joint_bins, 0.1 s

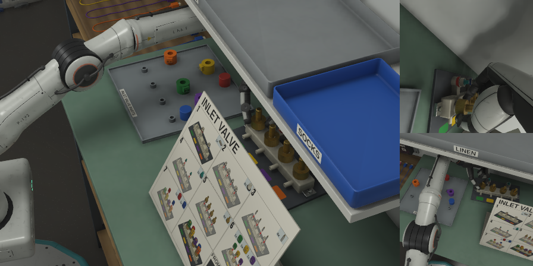R joints -19 58 36 -89 107 3, 792 25 64, -34 -61 -72, 87 -50 1, 19, tips 20 37 176, 22 90 178, 10 64 89, -14 61 80, -31 59 72. Torso joints 320. Base. Camera 407 -1131 1130, 14 72 -68, 98 -22 -3

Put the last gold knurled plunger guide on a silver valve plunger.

128 115 151 136 110 143 37 128 128 128 127 129 128 128 128 128 128 128 128 128 128 128 128 128 128 128
